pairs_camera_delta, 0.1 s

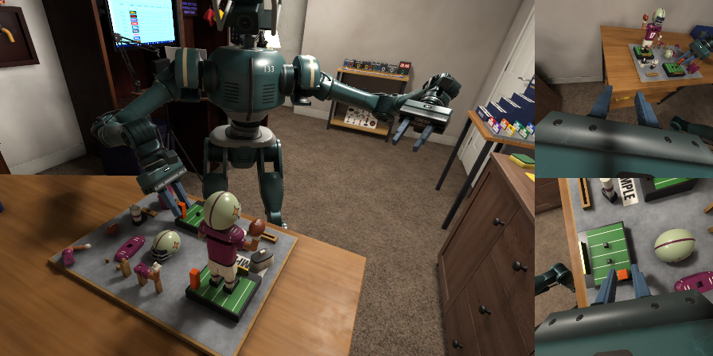R -221 77 698, 39 88 28, -42 44 -80, 26. L 344 -87 670, -62 74 -27, -72 -39 57, 40. Base. Camera 1306, 7 -86 -51

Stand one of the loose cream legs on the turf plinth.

R: position x=-2 y=-4 z=-1 | L: position x=+0 y=+0 z=+0
